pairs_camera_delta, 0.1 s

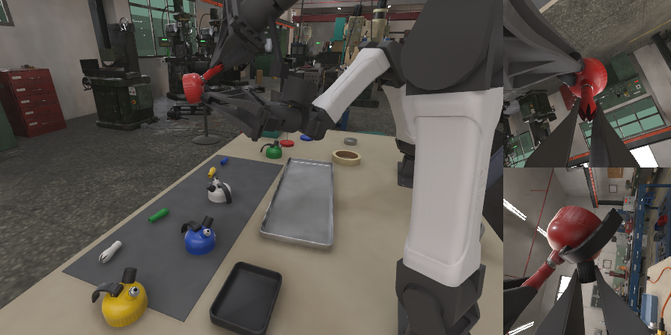R -83 -140 524, -84 -3 -54, -33 83 46, 17. L -62 -192 484, -74 35 57, -66 -24 -71, 17. Camera 363, 1 -90 -43

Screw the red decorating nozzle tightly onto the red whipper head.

R: position x=-1 y=+1 z=+2 rotation rx=+0.1 ry=+0.5 rz=-0.4 grip=-10 | L: position x=-2 y=+2 z=+2 rotation rx=-19.7 ry=+9.5 rz=+14.9 grip=-2
